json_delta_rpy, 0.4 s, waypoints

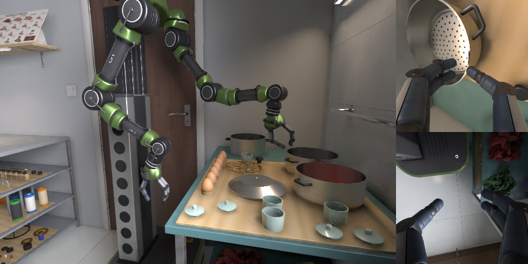R 109 -221 712, 15 0 -99, 99 0 15, 64, tips 0 -41 146, 12 40 146, -12 40 146. L 663 -12 926, 49 -2 -87, -87 4 -49, 16, tips 0 16 144, 12 -17 145, -12 -17 145. Base. Camera 506 -1052 1163, -23 96 -18, 97 23 -1

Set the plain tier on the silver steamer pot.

{"right": {"position": {"x": -0.2, "y": 0.0, "z": 0.3}, "thumb": {"thumb_x": 0.0, "thumb_y": 0.4, "thumb_z": -0.4}, "index": {"index_x": 0.0, "index_y": 0.5, "index_z": 0.0}, "middle": {"middle_x": 0.0, "middle_y": 0.5, "middle_z": 0.0}}, "left": {"position": {"x": 0.9, "y": 1.6, "z": 0.1}, "rotation": {"roll": 0.3, "pitch": 0.1, "yaw": -0.2}, "grip": 0.06, "thumb": {"thumb_x": 0.0, "thumb_y": -8.9, "thumb_z": -1.7}, "index": {"index_x": 0.0, "index_y": 7.8, "index_z": -0.9}, "middle": {"middle_x": 0.0, "middle_y": 7.8, "middle_z": -0.9}}}
